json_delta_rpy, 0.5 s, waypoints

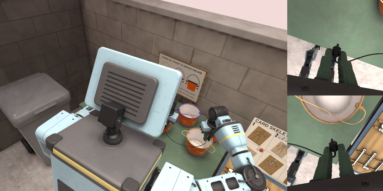R 491 -313 259, 0 -1 -100, 49 -87 1, 12. L 450 -70 258, -1 1 -100, -5 -100 -1, 13. Base. Camera -249 -260 1081, 69 34 -64, 49 -87 5

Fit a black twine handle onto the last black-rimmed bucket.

{"right": {"position": {"x": 47.1, "y": 29.4, "z": -0.4}, "rotation": {"roll": -0.3, "pitch": 0.1, "yaw": 43.6}, "grip": 0.00}, "left": {"position": {"x": 22.3, "y": 0.3, "z": -1.0}, "rotation": {"roll": -0.6, "pitch": -0.2, "yaw": -32.7}, "grip": 0.00}}
